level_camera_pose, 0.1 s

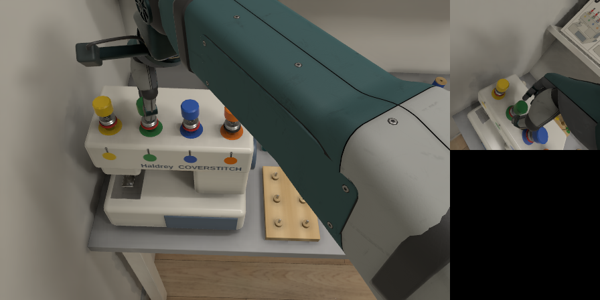R -104 394 360, -11 98 -18, -30 14 94, 25, tips 15 19 124, 15 75 125, 6 44 74. Base. Camera 687, 3 82 57, 100 -4 0
R474598340489598482470514594025t500500500i500500500m500500500 B500500500

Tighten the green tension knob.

Rt499499500
